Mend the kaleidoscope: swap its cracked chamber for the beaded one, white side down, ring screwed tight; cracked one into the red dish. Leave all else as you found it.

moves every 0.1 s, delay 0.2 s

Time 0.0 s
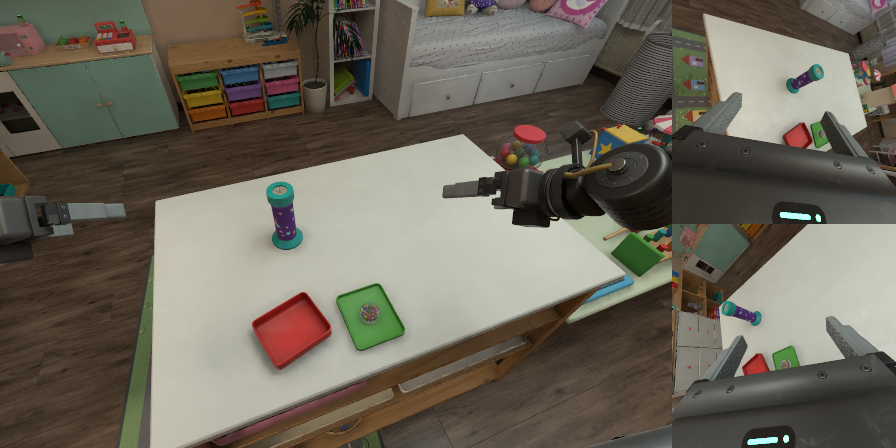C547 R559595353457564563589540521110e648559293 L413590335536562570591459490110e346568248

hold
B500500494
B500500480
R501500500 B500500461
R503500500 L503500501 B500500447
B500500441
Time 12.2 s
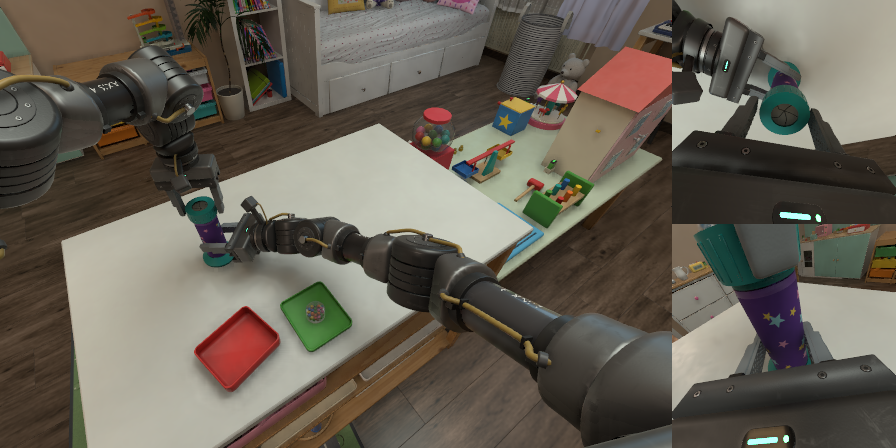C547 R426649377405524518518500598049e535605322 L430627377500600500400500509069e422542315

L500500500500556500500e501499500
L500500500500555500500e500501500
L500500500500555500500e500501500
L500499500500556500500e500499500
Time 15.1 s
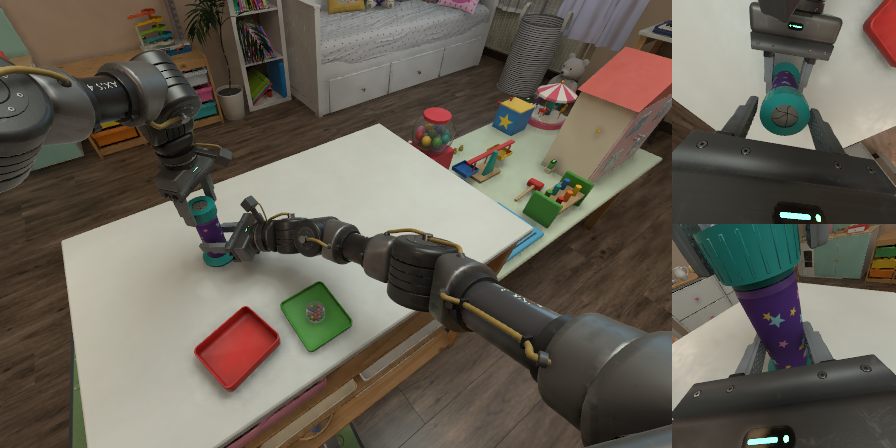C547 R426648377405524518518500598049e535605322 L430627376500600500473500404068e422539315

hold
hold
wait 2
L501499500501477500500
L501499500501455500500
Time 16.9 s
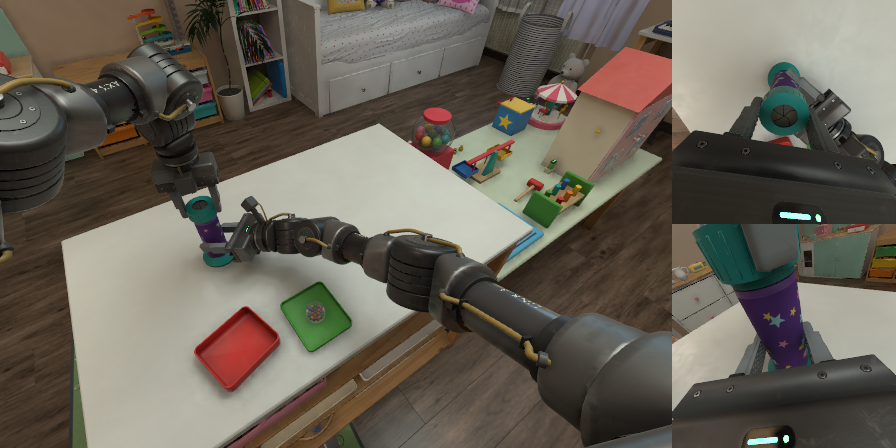C547 R426649377405524518518500598049e534605322 L430627376500600500590500545058e423545316

L500500500501445500500e499500499
L500499501500444500500e500497500
L500499501500444500500e500497500
L500499500501444501500
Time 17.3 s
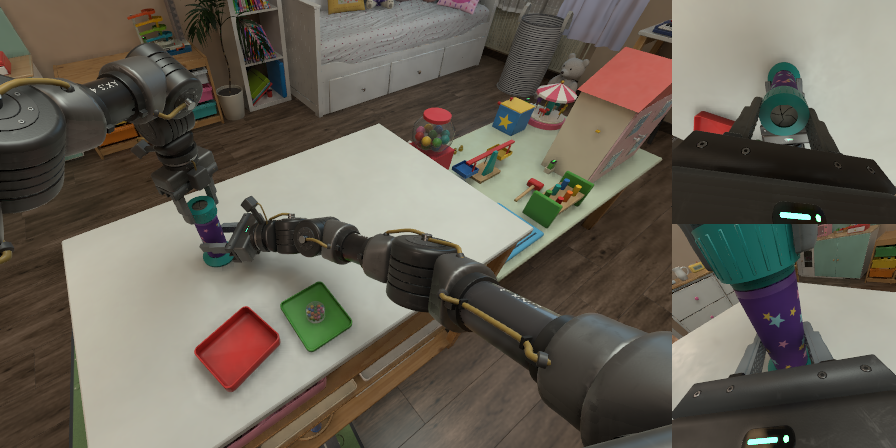C547 R426649377405525518518500598049e534605322 L430627376500600500521500598058e423545316

L500499500501444501500e499502500
L500500500500445500500e499499500
L499499501500444500500e499499501
L500499500501444500500e500501499
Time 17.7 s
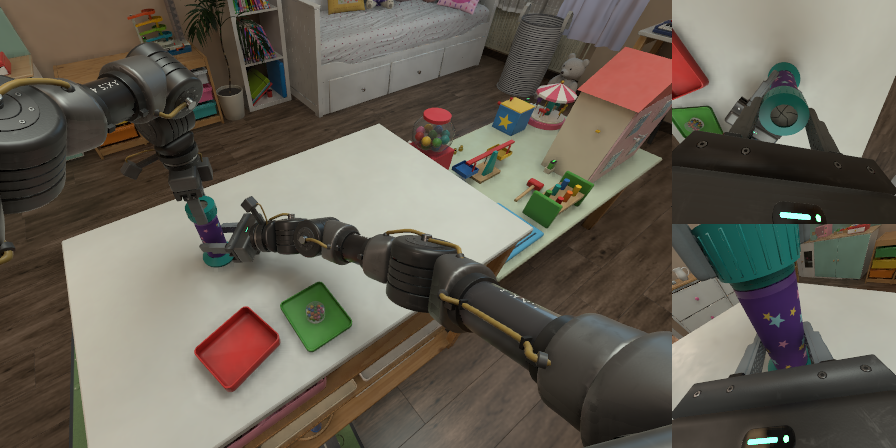C547 R426649377405524518518500598049e534605322 L430627376500600500453500588058e423545316

L500499500501444500500e498499499
L500500500500445500500e499499500
L500499500500444500500e500499500
L501499500500445500500e500500500
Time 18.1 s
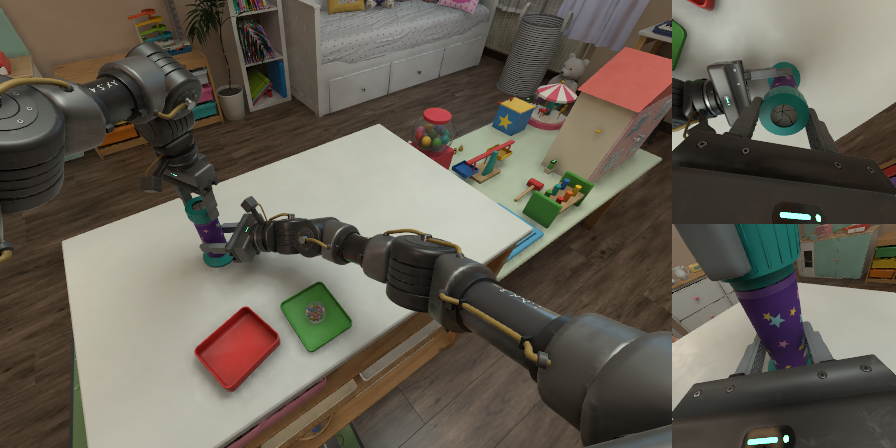C547 R426649377405524518518500598049e534605322 L430627376500600500404500528058e423545316

L501499501500444500500
L500499500500448500511e502505501
L500500500501466500500
L500500500501487500500
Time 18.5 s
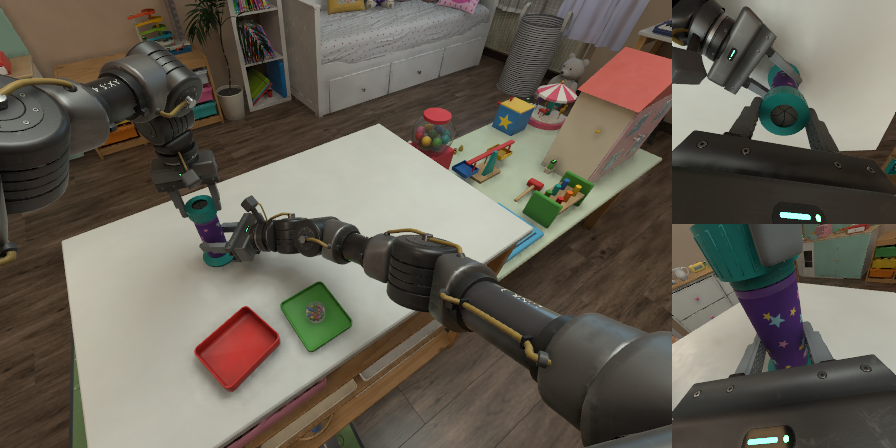C547 R426649377405524518518500598049e535605322 L430626376500600500415500447058e424546316

hold
L500500500500504500500
L501500500500521500500
L501499500500540500500
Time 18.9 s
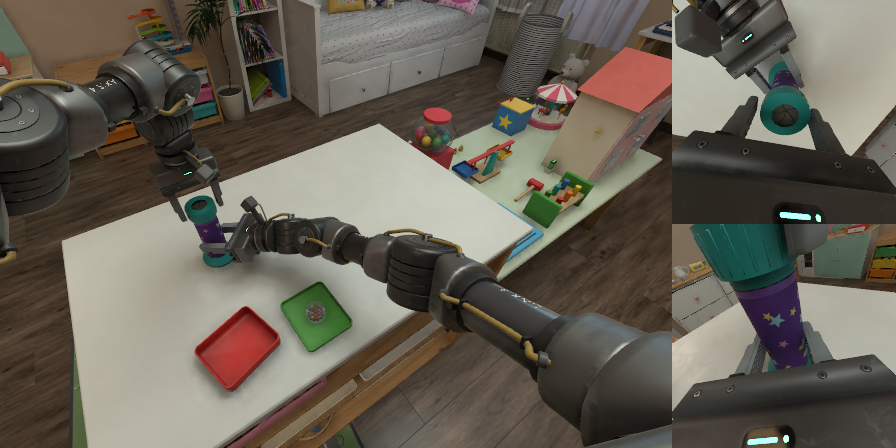C547 R426649377405524518518500598049e535605322 L430626377500600500417500444069e423546316

L500499499500550500500
L500499499500552500500
L500500499500552500500
L500499500500552500500
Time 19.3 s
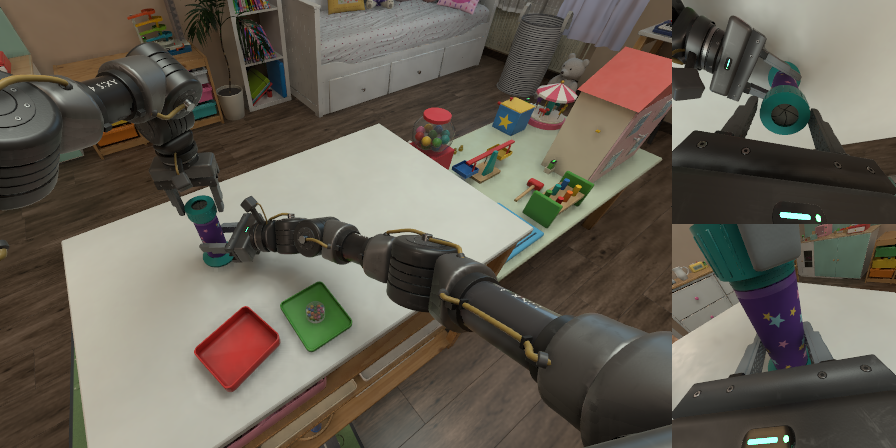C547 R426649377405524518518500598049e535605322 L430626376500600500400500505069e422543315

L500499500500552500500e500493499
L500500499500552501500e501499500
L500500499500552501500e500501500
L500500500500552500500e499501500
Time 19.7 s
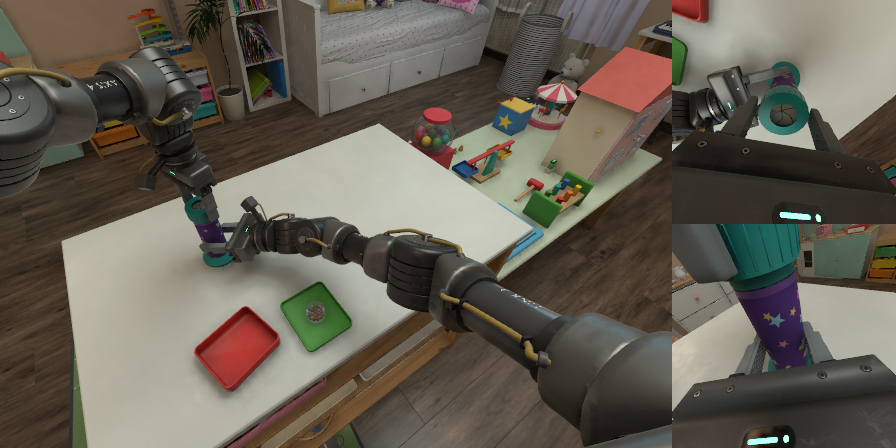C547 R426649377405524518518500598049e535605322 L430626376500600500430500572069e422541315

L500499500500552500500e500500500
L500499500500551500500
L501500500500552500500e500500500
L501499500500552500500e502503501
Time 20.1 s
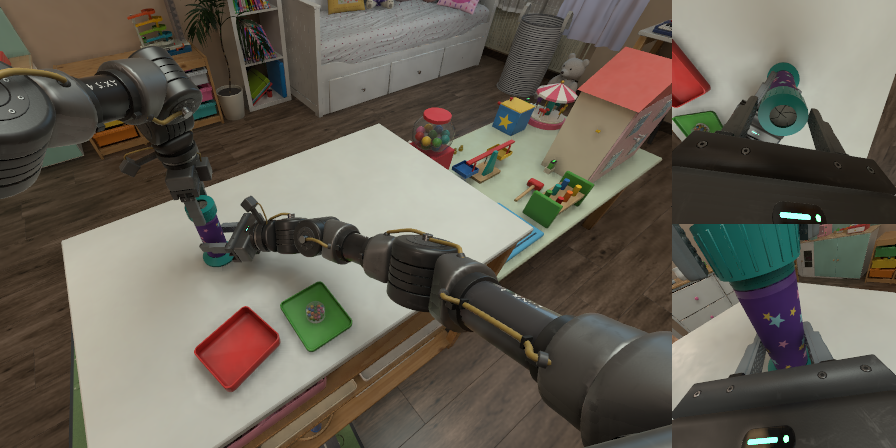C547 R426649377405524518518500598049e535605322 L430626376500600500498500600069e422540315

L500500499500552500500
L500500499500552500500e501500500
L499500499500552500500e500502500
L501499500500552500500e500501500
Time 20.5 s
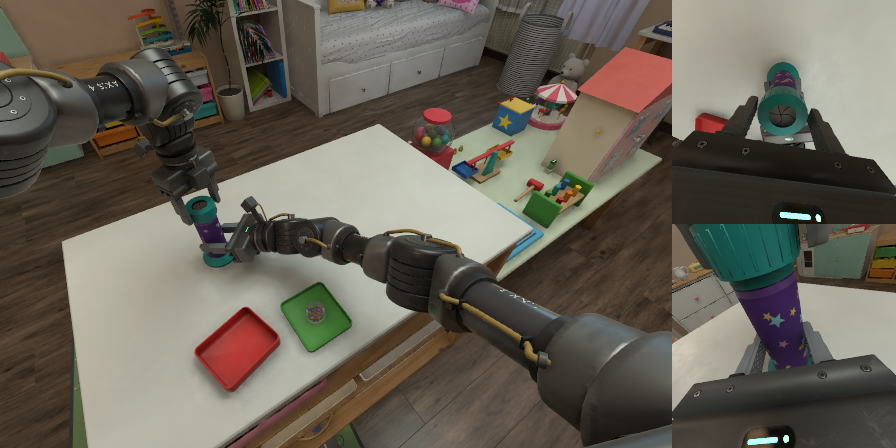C547 R426649377405524518518500598049e534605322 L430626376500600500567500574069e422540315

L500499500500553500500e500499500
L500500500500549500500e500500500
L500500500500531500500
L500499499500512500500
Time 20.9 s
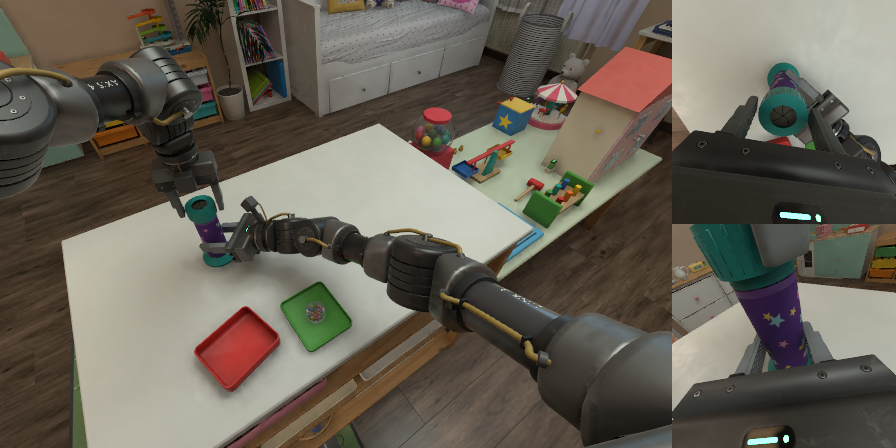C547 R426649377405524518518500598049e535605322 L430626377500600500600500510069e422541315

hold
L500500500500500500477
hold
hold
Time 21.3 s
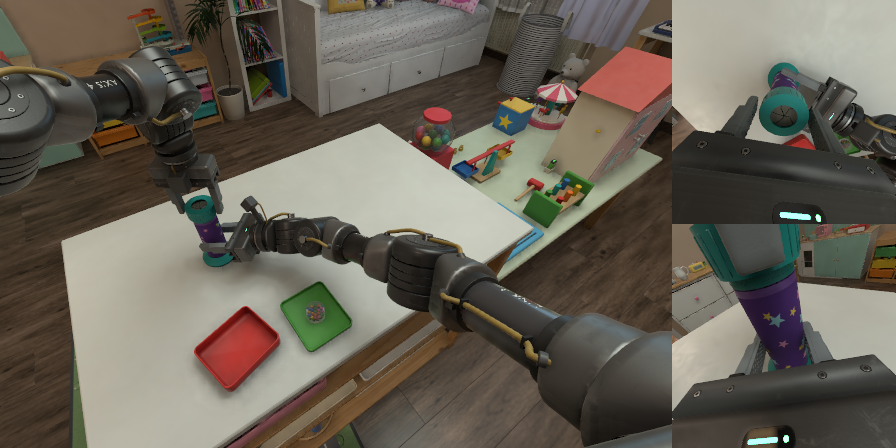C547 R426648377405524518518500598049e535605322 L430626376500600500600500499069e422540315

hold
L500499499500496500500
L500499499501478500500
L500499500501458500500
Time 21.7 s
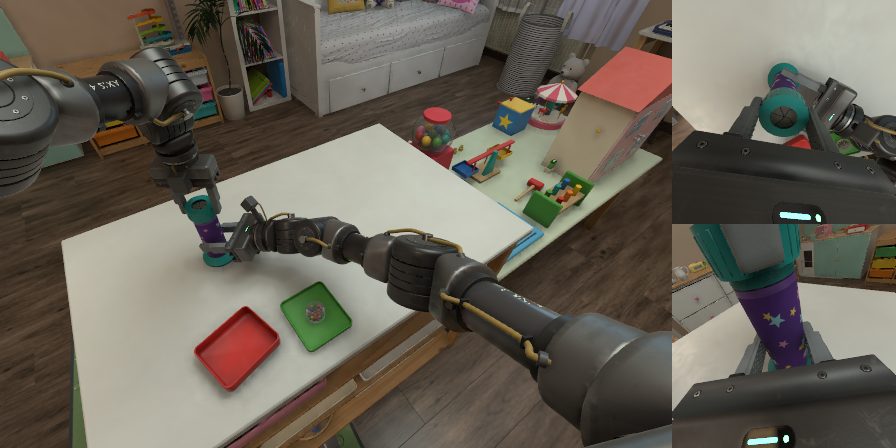C547 R426648377405524518518500598049e535605322 L430626376500600500600500505059e422540315

L500498500500448500500
L501498500500446500500
L501498500500447500500e501503501
L501498500500446500500e500497500
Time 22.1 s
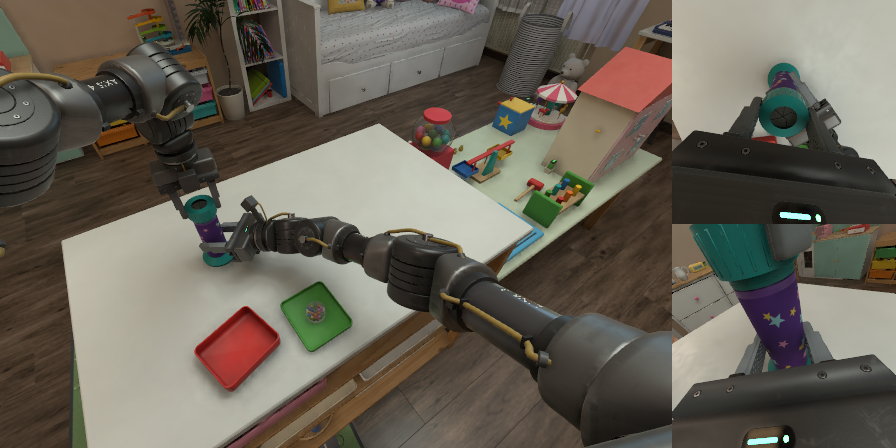C547 R426648377405524518518500598049e535605322 L430626376500600500578500563059e423544316

L500497500500446500500
L501497500500445500500e499498500
L501497500501445500500
L501497500501450500500e498497499
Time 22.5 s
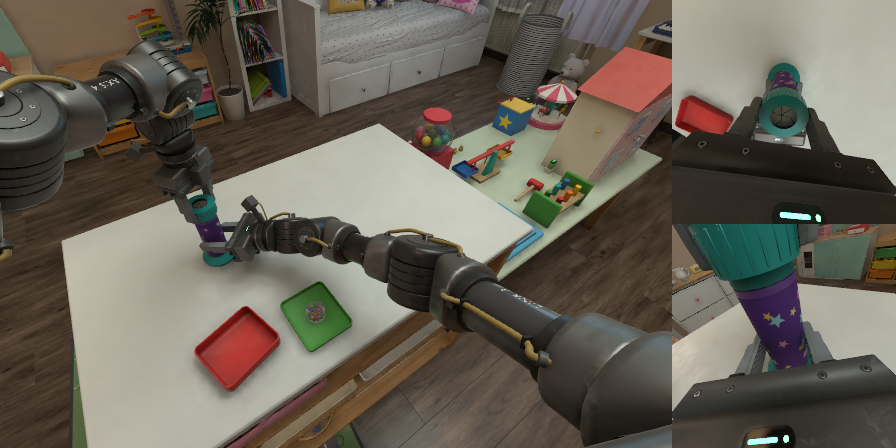C547 R426648377404524518518500598049e535605322 L430625376499600500501500600059e423544316

L500498499500468499500
hold
L500500500500498500500
hold
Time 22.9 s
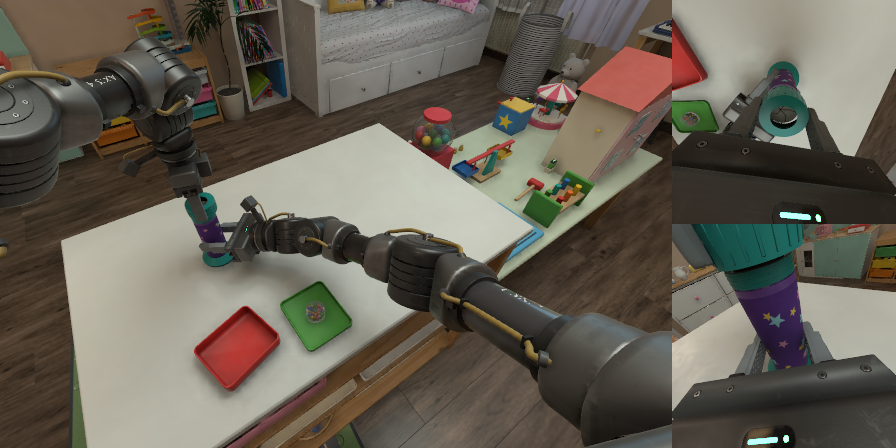C547 R426648377405524518518500598049e535605323 L430624376500600500464500593059e423543316

L501498500
L500487499
L497478498e497481497
L486479492500502500500e480478493
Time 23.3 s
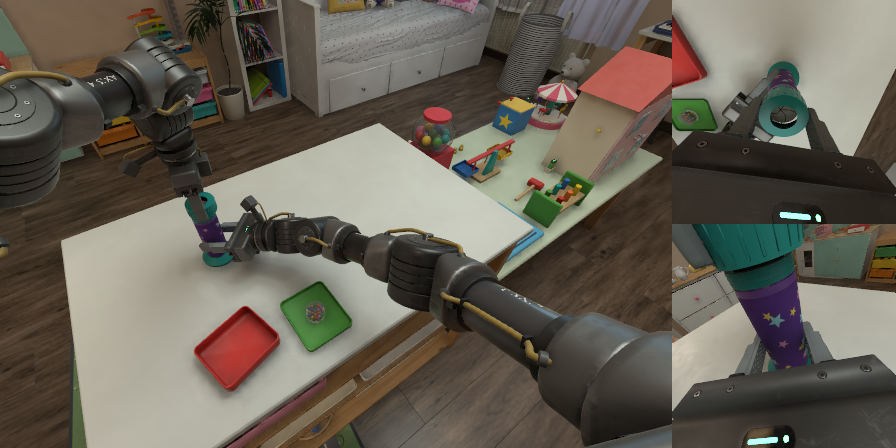C547 R426648376405524518518500598049e535605322 L430623376500600500464500593059e423542315

L473489486500504500500e464482489
L460499480500505499500
L452506478500506499500
L450512476500506500500
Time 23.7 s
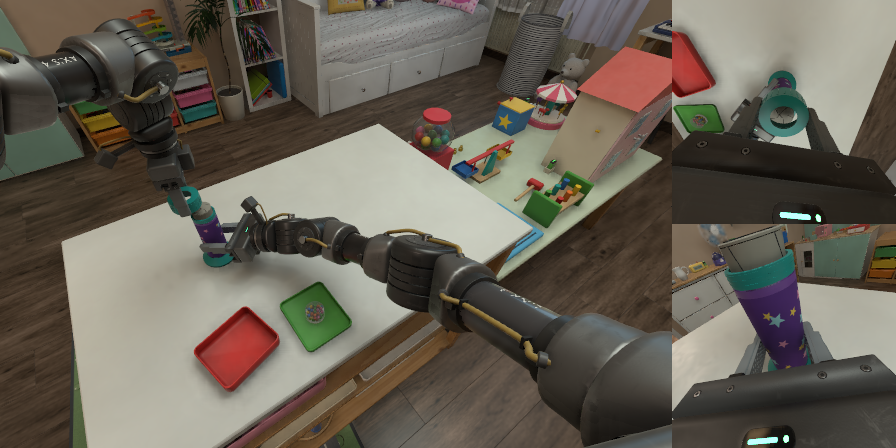C547 R426649377405524518518500598049e535605322 L418618370500600501469499595059e410535311

L452518476499507501500
L459527479499507500500
L465536483500507500500
L474545488500507500500
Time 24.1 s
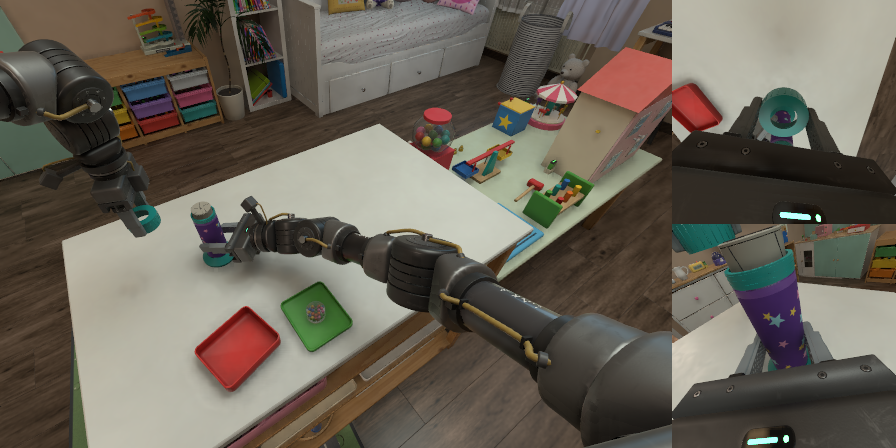C547 R426649377405524518518500598049e535605323 L399628362500600500478500598059e391538304

L481551491500506500500
L487553494500506501500
L490550495501505501500
L494540497501504500500
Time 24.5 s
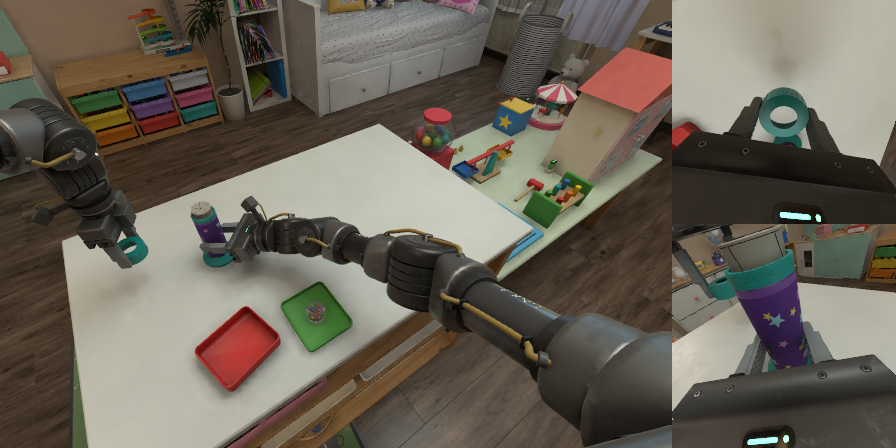C547 R426649377405524518518500598049e535605322 L392646358500600499487501599059e386550302

L496528497501503500500
L498515498
hold
hold
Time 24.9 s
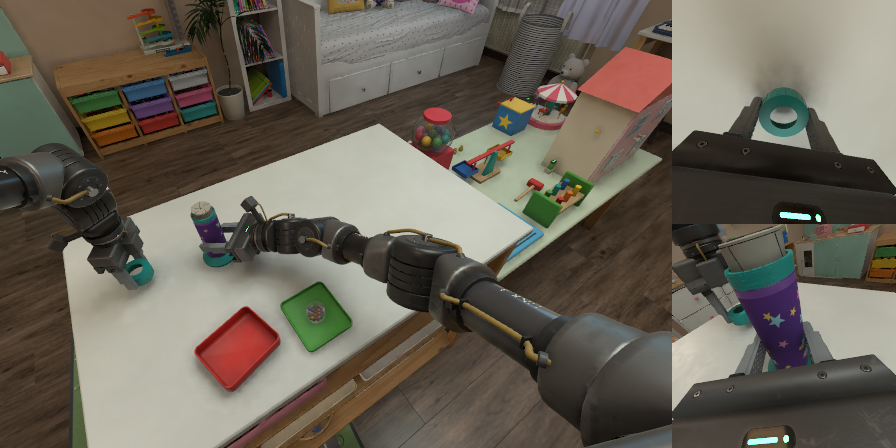C547 R426649377405524518518500598049e535605322 L389659357500600500491499600059e386559302

hold
hold
L500504500
L500507500
L501509500
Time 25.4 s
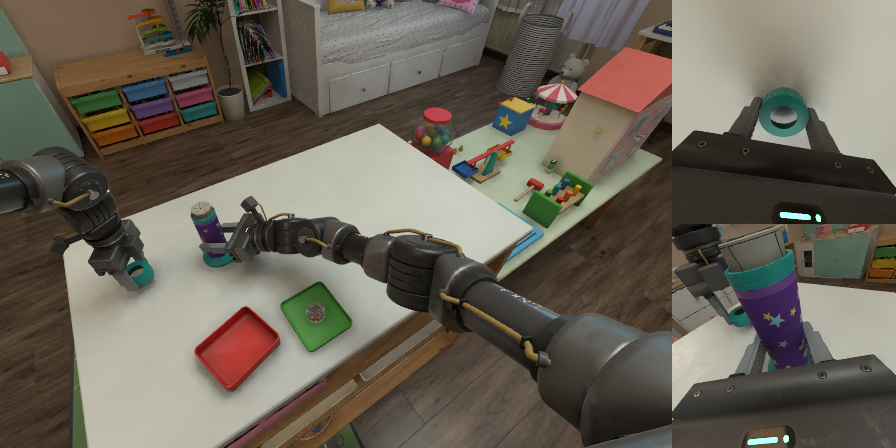C547 R426649377405524518518500598049e535605322 L389660357500600501491499600059e386559303

L500508500500500500514
L500505500
hold
hold
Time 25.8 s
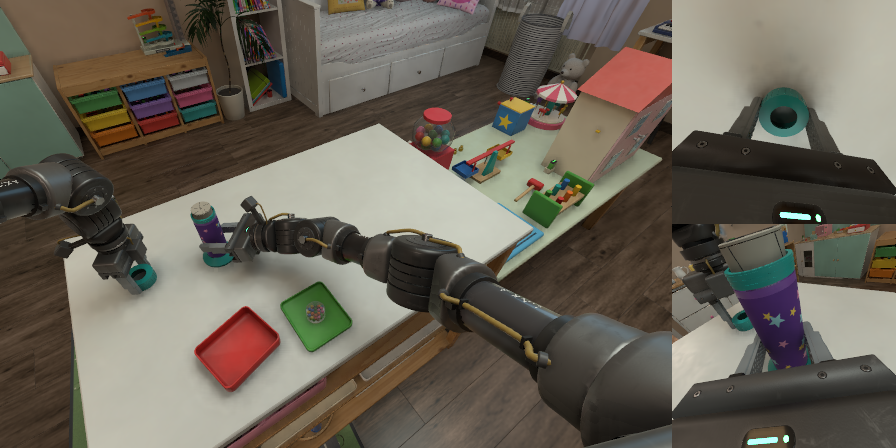C547 R426649377405524518518500598049e535605322 L389663357500600500491500600073e387562303

hold
hold
L500485500
L501469500500501500500
L505459501503505503500
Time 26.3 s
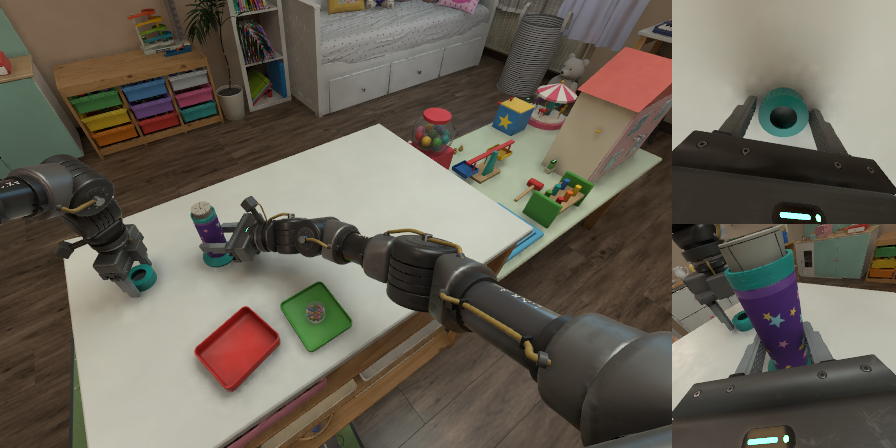C547 R426649377405524518518500598049e535605322 L389661357500600500491500600073e387561303

L510461502505511506500
L513466504506515507500
L514473506506516508500
L514477506507516508500
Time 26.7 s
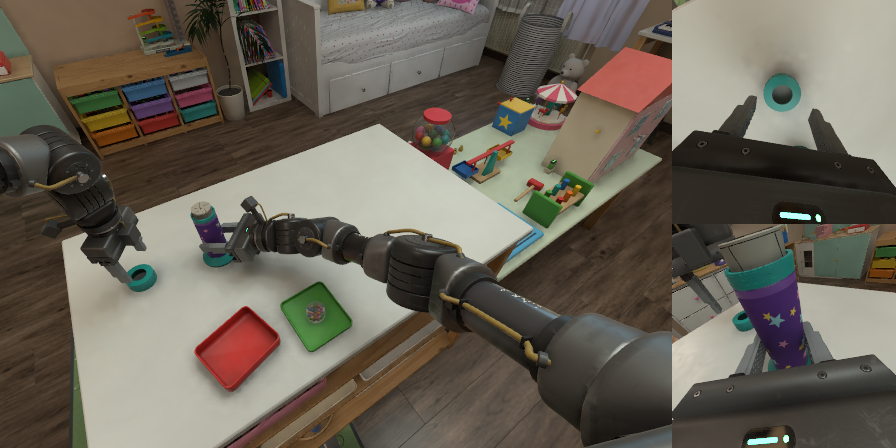C547 R426649377405524518518500598049e535605323 L393646359494600507505493600073e383548301

L515477506507517508500
L515477506507517508500
L516477506507517509500e501487498
L515477506507516509500e499490497
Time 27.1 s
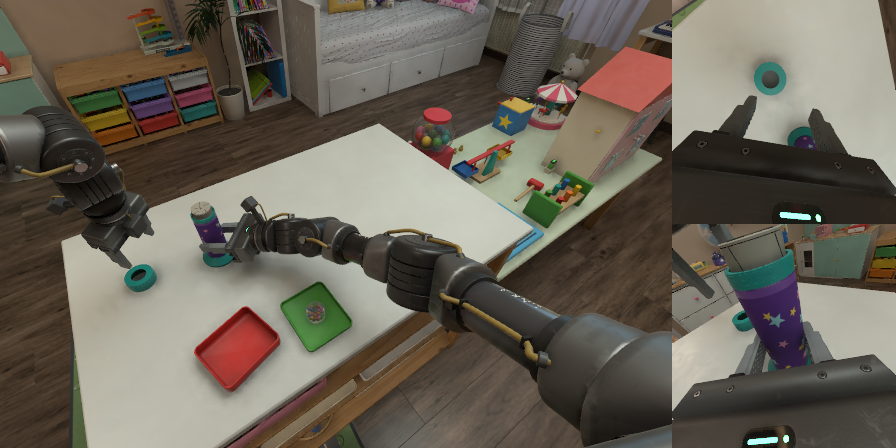C547 R426649377405524518518500598049e535605322 L399636361485597519530486594073e384540300

L515478506507517508500e501488498
L515480506507517508500
L516483506507517508500
L516484506508517508500
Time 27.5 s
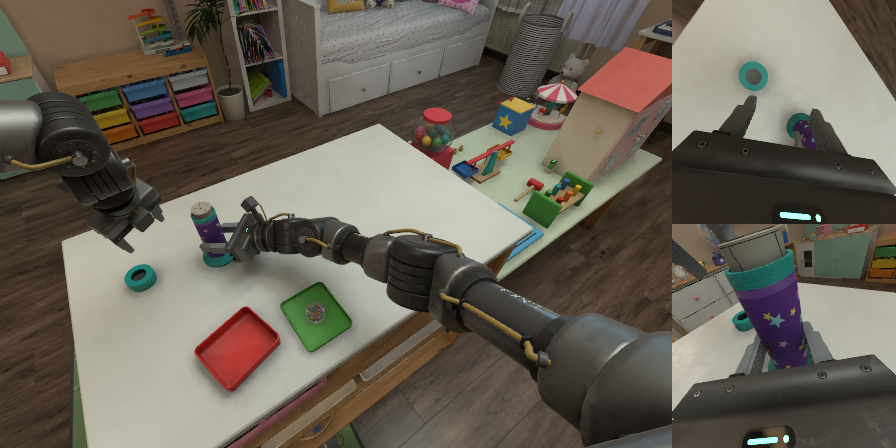C547 R426649377405524518518500598049e535605322 L405627363480592534554482582073e384535299

L516486506508516508500
L516488506507516508500
L516490506507517509500
L517492506507517509500
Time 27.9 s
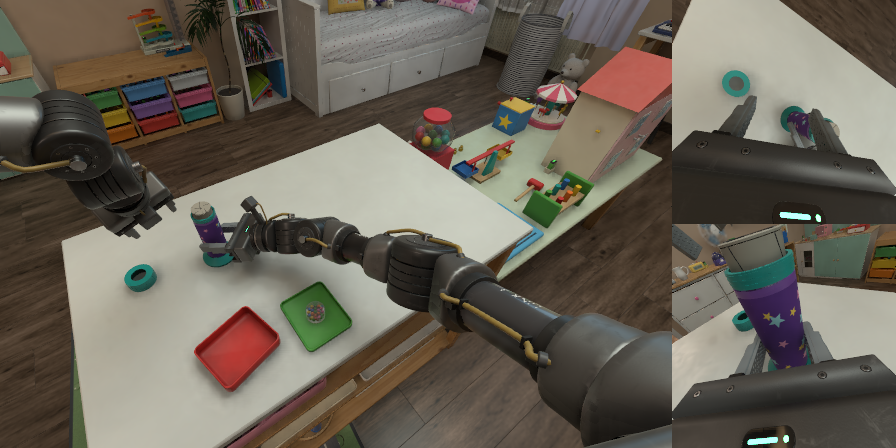C547 R426649377405524518518500598049e535605322 L412621366479585548574481565073e385531299

L517493506508517508497
L517494505508516508500
L517495505507516508500e502498501
L518495505507517508500e502499501
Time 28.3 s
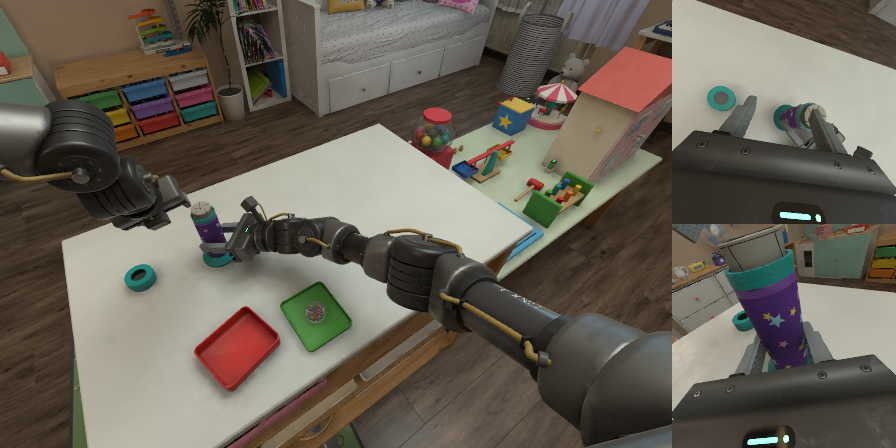C547 R426649377405524518518500598049e535605322 L420618369483575563591486540070e386531299

L518495506507517508500e496505499
L517495505507516508500e493509498
L516495504507516507500e493508498
L513497503506513506500e495504498
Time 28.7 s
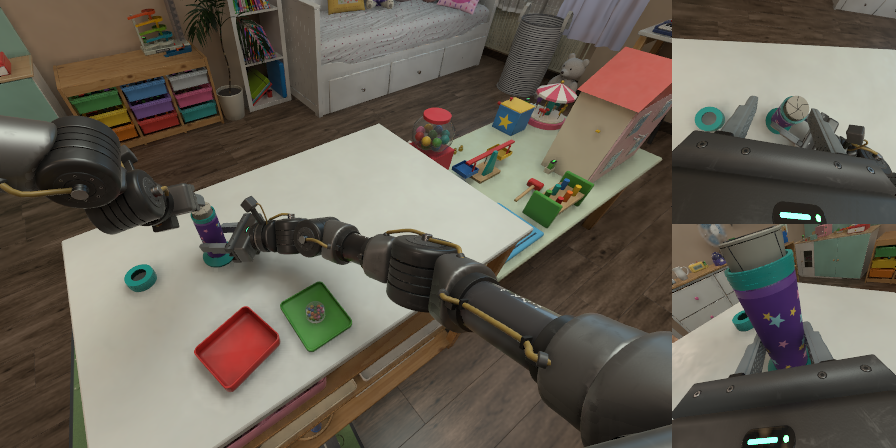C547 R426649377405524518518500598049e534605322 L426616371490568572598494519070e386532299

L510497503504509504500
L506498501502505502500
L502499500
hold
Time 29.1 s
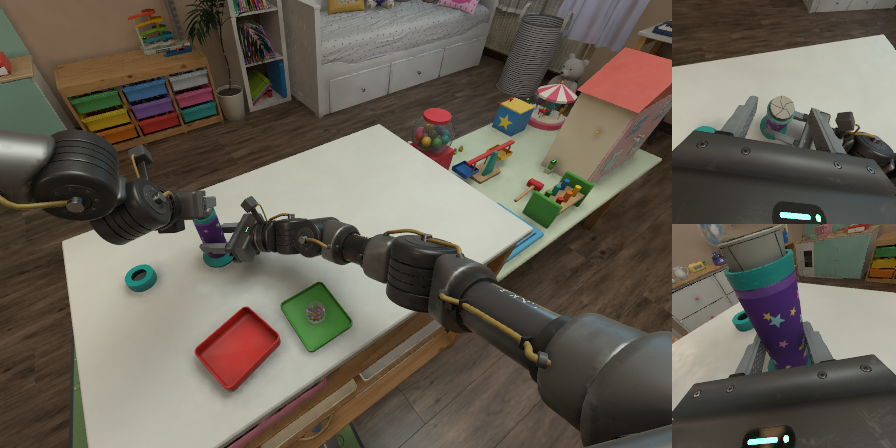C547 R426649377405524518518500598049e534605322 L430615372496563578600500505070e384533298

hold
L500509506501500500494e496516501
L499519512501500500489e494528502
L498524514500500500500e498528505
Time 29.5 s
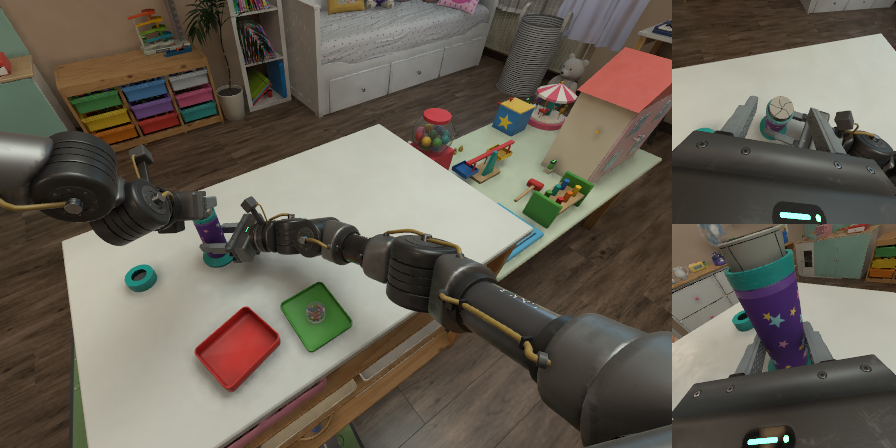C547 R426649377405524518518500598049e534605322 L430616373496562578600500505069e383535299

L498520513e500519503
L500511507
hold
L501499499
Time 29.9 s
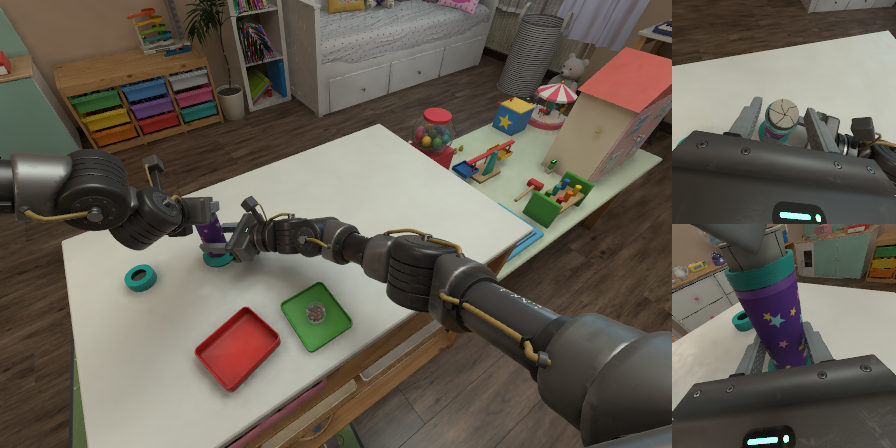C547 R426649377405524518518500598049e535605322 L430624378496563578600500505059e383544300

L500500499500500500478
hold
hold
hold
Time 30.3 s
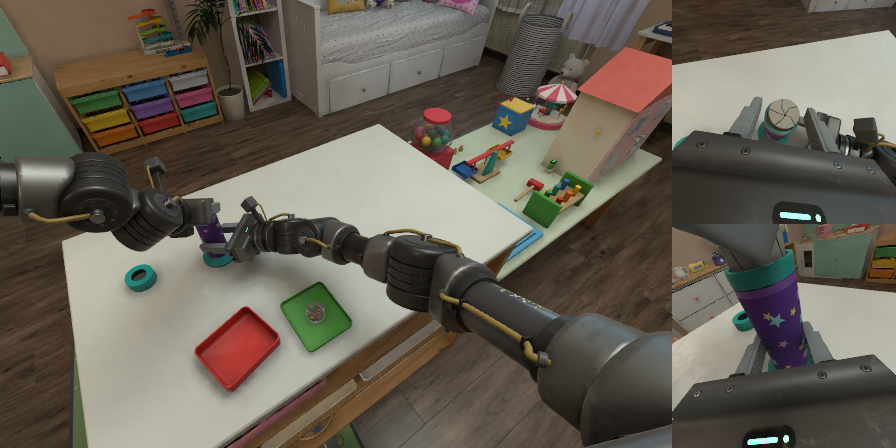C547 R426649377405524518518500598049e535605322 L430624378496563578600500505046e383544300

hold
hold
L501488499500500500496
L502478497500501500500
L507479485500505500500
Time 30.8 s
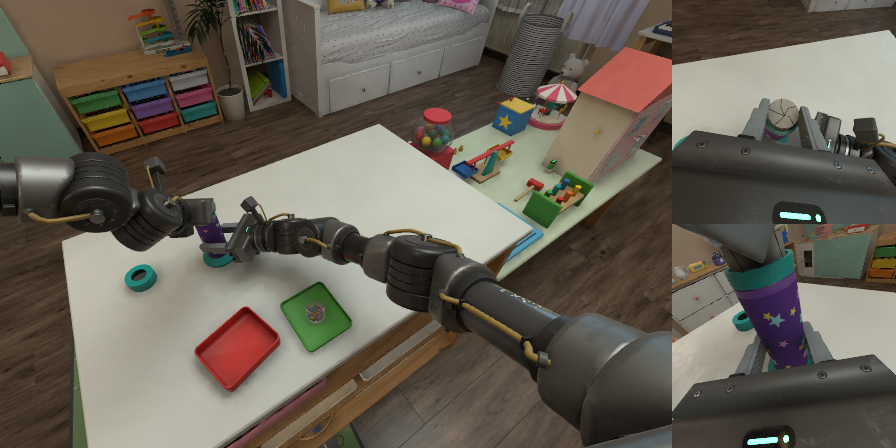C547 R426649377405524518518500598049e535605322 L430623378496563578600500505040e383543300

L513490470500510500500
L519499457500514500500e480499484
L521506450500517500500e477506482
L522511448500517500500e476513481
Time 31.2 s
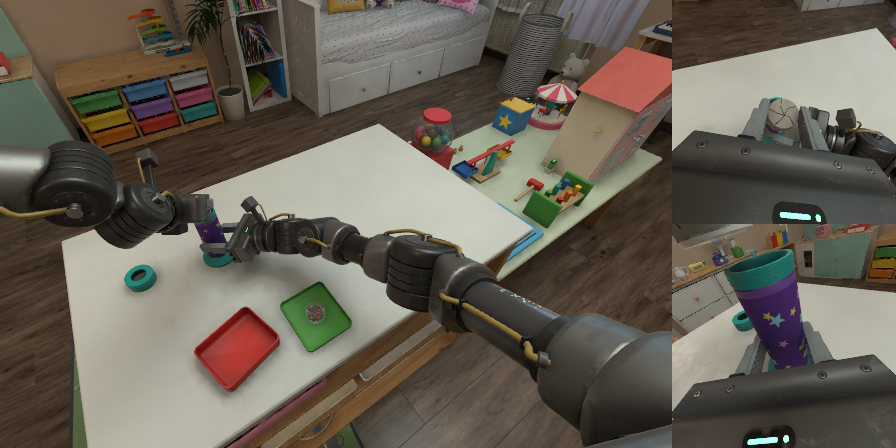C547 R426649377405524518518500598049e534605322 L433618370504562578600500495040e377540295

L523516448500517499500e474526480
L523522450500517499500e475535480
L521528453500516500500e477546479
L519533455500515500500e480554476
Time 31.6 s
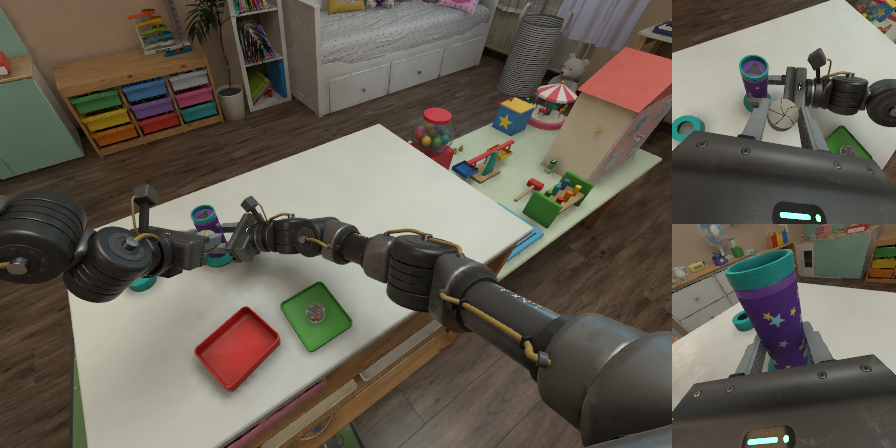C547 R426649377405524518518500598049e535605322 L444624346524563574595500469040e368548287

L518536458500514499500e482557473
L518536459500514499500
L516534461500513500500
L513528468501510500500
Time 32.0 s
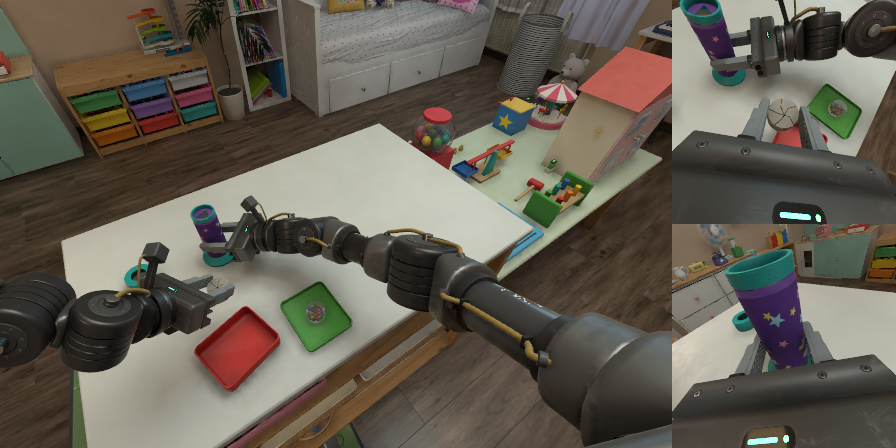C547 R426649377405524518518500598049e534605322 L450637330537563568588500452040e361570277

L510520477501507500500
L505511488500504500500
L502504496
hold
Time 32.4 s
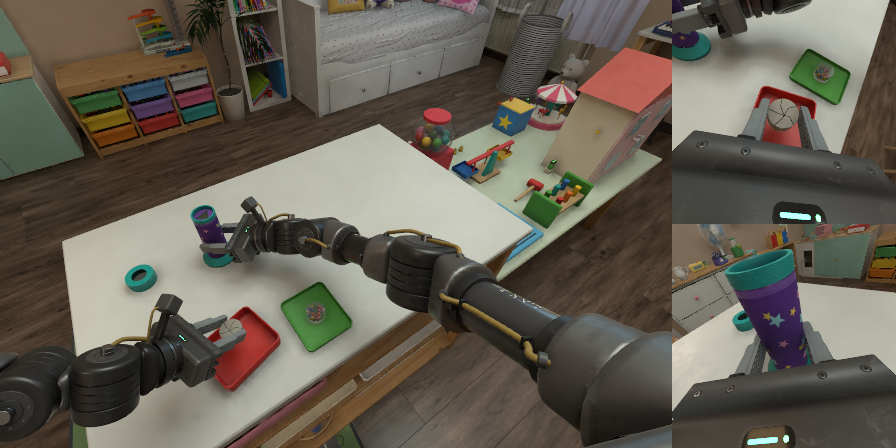C547 R426649377405524518518500598049e534605322 L455647318546563563581500441040e360583270

hold
L500508499
L500517499
L500521500
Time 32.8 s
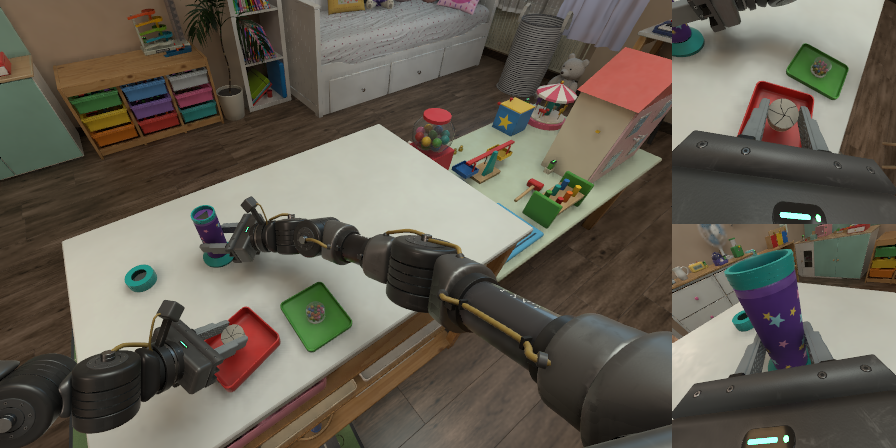C547 R426649377405524518518500598049e534605322 L455648318546563563581500441040e360584270

L500519500
L500515500e503510499
L500511500500500500515e503506501
L501506500e502503501
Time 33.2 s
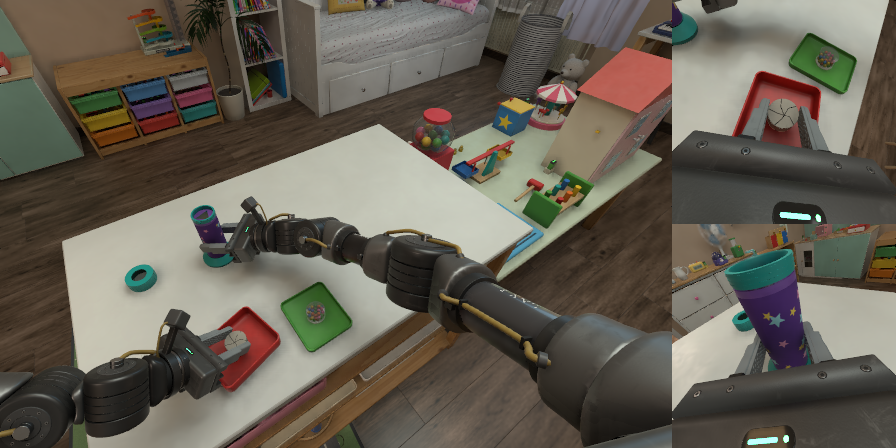C547 R426649377405524518518500598049e535605322 L455656318546563563580500441040e361590269

Le501502500
L500500499
hold
hold
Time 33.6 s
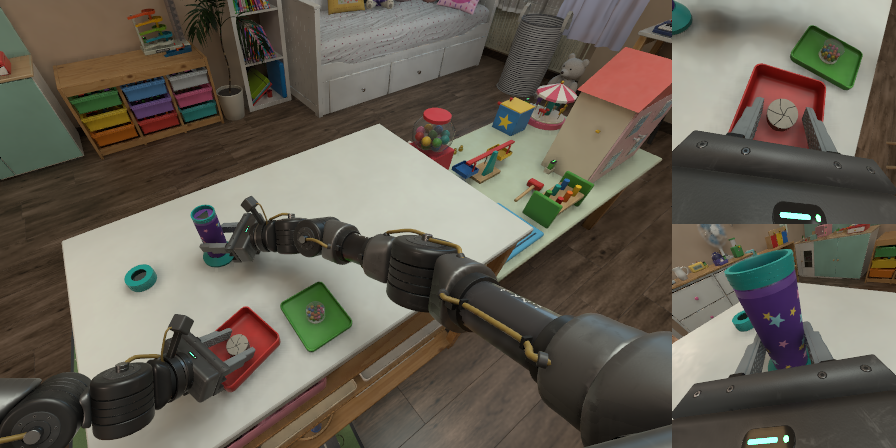C547 R426649377405524518518500598049e535605322 L456658318546563563580500441055e362590269

hold
L499485498
L498470498
L502464509499499500500e499468517
